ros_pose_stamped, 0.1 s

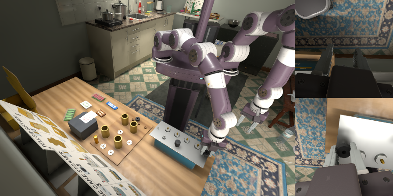R 477 132 112, 0 0 -100, -1 -100 0, 28. L 309 311 172, 0 0 -100, 50 87 0, 45. Base. Camera 928 -77 746, -75 -16 -64, -26 96 6
right_pose: {position: {x: 0.4773, y: 0.1321, z: 0.1116}, orientation: {x: -1.000, y: 0.006, z: -0.001, w: 0.000}}
right_gripper: {position: 0.0280}
left_pose: {position: {x: 0.3093, y: 0.3111, z: 0.1724}, orientation: {x: -0.258, y: -0.966, z: 0.000, w: 0.001}}
left_gripper: {position: 0.0452}
base: {forward: 0.0000, left: 0.0000, turn_left: 0.000}

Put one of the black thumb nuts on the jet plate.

right_pose: {position: {x: 0.4777, y: 0.1319, z: 0.1083}, orientation: {x: -1.000, y: 0.006, z: -0.001, w: 0.000}}
right_gripper: {position: 0.0190}
left_pose: {position: {x: 0.3097, y: 0.3110, z: 0.1722}, orientation: {x: -0.258, y: -0.966, z: 0.000, w: 0.001}}
base: {forward: -0.0001, left: 0.0000, turn_left: 0.000}
